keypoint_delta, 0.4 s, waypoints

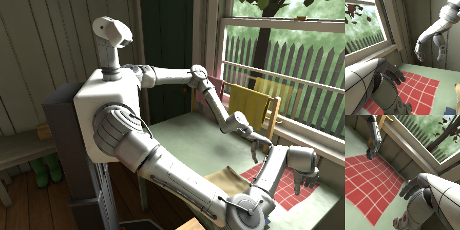R 514 676 624, 5 100 -8, 78 1 63, 53, tips 13 16 134, 25 86 135, 7 86 135, -12 87 131. L 429 673 791, 10 91 -41, -98 16 13, 54, tips 13 -16 134, 25 -86 135, 7 -86 135, -11 -87 132. Base. Camera 1598, -1 46 89, 100 2 0

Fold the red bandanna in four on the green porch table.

R487516495511501503484501517t500501500i500499500m500497500r500498500 L476511497493510540481518524t500498501i500501500m500500500r500503500 B501500500
